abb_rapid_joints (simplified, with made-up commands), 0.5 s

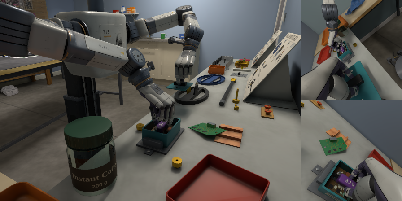R joints 102 58 -119 132 42 -66 88, 471 -202 55, 0 0 -100, 100 1 0, 11, tips 16 28 124, 16 63 125, 7 44 71, -10 40 63, -21 40 56. L joints 113 46 -119 118 -59 40 143, 429 79 124, 0 0 -100, 0 100 0, 9, tips 15 -30 124, 15 -63 125, 7 -45 62, -11 -43 56, -22 -41 51. Torso joints 730. Camera 708 -724 354, -44 82 -35, 88 47 -1
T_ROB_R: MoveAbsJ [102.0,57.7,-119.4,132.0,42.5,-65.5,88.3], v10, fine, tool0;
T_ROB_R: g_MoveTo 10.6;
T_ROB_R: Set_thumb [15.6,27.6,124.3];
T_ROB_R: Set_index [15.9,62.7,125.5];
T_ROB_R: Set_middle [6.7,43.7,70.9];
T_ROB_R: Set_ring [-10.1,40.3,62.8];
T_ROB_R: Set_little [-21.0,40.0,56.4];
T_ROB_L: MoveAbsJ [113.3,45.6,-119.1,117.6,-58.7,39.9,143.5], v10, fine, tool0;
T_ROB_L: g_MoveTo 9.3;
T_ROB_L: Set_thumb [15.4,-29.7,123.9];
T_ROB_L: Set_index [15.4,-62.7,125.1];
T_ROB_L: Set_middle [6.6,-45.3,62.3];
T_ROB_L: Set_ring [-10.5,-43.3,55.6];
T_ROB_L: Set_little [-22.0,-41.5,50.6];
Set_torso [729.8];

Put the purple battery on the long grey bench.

T_ROB_R: MoveAbsJ [107.5,58.7,-117.4,133.3,49.8,-67.3,84.9], v80, fine, tool0;
T_ROB_R: g_MoveTo 0.0;
T_ROB_R: Set_thumb [16.3,39.1,121.3];
T_ROB_R: Set_index [17.6,51.6,122.4];
T_ROB_R: Set_middle [6.8,43.8,65.9];
T_ROB_R: Set_ring [-10.0,41.3,58.0];
T_ROB_R: Set_little [-21.3,41.0,53.1];
T_ROB_L: MoveAbsJ [113.4,45.7,-119.1,117.7,-58.7,39.9,143.5], v10, fine, tool0;
T_ROB_L: g_MoveTo 0.0;
T_ROB_L: Set_thumb [16.2,-40.5,120.9];
T_ROB_L: Set_index [17.7,-51.3,122.3];
T_ROB_L: Set_ring [-10.3,-42.8,55.7];
T_ROB_L: Set_little [-21.5,-41.5,50.5];
